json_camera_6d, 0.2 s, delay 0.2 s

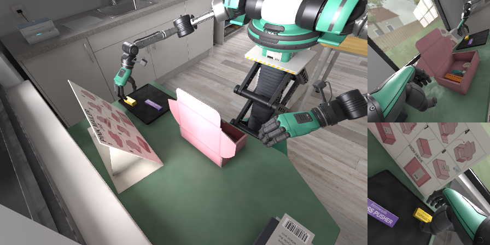R -281 -150 980, 10 60 79, -62 66 -42, 51, tips 15 14 125, 22 80 125, 4 80 125, -12 80 122, -27 82 109. L 280 45 613, -30 60 75, 95 12 28, 40, tips 15 -19 124, 21 -74 126, 4 -74 125, -13 -75 121, -28 -76 109. Base. Camera 643, -9 -70 -71
{"right": {"position": [-0.281, -0.150, 0.980], "rotation": [0.777, 0.450, -0.440, -0.621, 0.664, -0.417], "gripper": 0.051, "thumb": [0.015, 0.014, 0.125], "index": [0.022, 0.080, 0.125], "middle": [0.004, 0.080, 0.125], "ring": [-0.012, 0.080, 0.122], "little": [-0.027, 0.082, 0.109]}, "left": {"position": [0.280, 0.045, 0.613], "rotation": [-0.074, -0.793, 0.605, 0.952, 0.124, 0.279], "gripper": 0.040, "thumb": [0.015, -0.019, 0.124], "index": [0.021, -0.074, 0.126], "middle": [0.004, -0.074, 0.125], "ring": [-0.013, -0.075, 0.121], "little": [-0.028, -0.076, 0.109]}, "base": [0.000, 0.000, 0.000]}

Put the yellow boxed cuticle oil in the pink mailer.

{"right": {"position": [-0.279, -0.130, 1.000], "rotation": [0.778, 0.452, -0.436, -0.620, 0.663, -0.419], "gripper": 0.045, "thumb": [0.015, 0.016, 0.125], "index": [0.021, 0.078, 0.125], "middle": [0.004, 0.079, 0.125], "ring": [-0.013, 0.075, 0.122], "little": [-0.027, 0.077, 0.109]}, "left": {"position": [0.279, 0.045, 0.613], "rotation": [-0.074, -0.793, 0.604, 0.952, 0.124, 0.279], "gripper": 0.040, "thumb": [0.015, -0.019, 0.124], "index": [0.021, -0.074, 0.126], "middle": [0.004, -0.074, 0.125], "ring": [-0.013, -0.075, 0.121], "little": [-0.028, -0.076, 0.109]}, "base": [0.000, 0.000, 0.000]}
